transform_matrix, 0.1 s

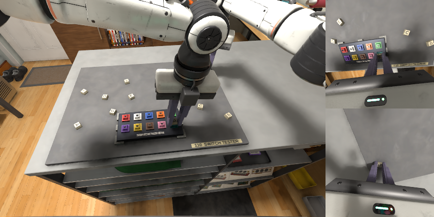R 640 -168 26, 0 0 -100, 33 95 0, 17. L 382 -34 52, 0 11 -99, 11 -99 -11, 17. Base. Head 0 52. Camera 145 0 411, 62 0 -79, 0 -100 0
right matrix: -0.945 0.326 -0.001 0.640 0.326 0.945 -0.004 -0.168 0.000 -0.004 -1.000 0.026; gripper: 0.017
left matrix: 0.994 0.110 0.000 0.382 0.110 -0.988 0.109 -0.034 0.012 -0.108 -0.994 0.052; gripper: 0.017
base: 0.000 0.000 0.000
head: 0.000 0.906

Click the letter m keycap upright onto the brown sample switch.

right matrix: -0.945 0.326 -0.001 0.640 0.326 0.945 -0.004 -0.168 -0.001 -0.004 -1.000 0.026; gripper: 0.000
left matrix: 0.994 0.111 0.001 0.383 0.110 -0.988 0.110 -0.034 0.013 -0.109 -0.994 0.053; gripper: 0.032
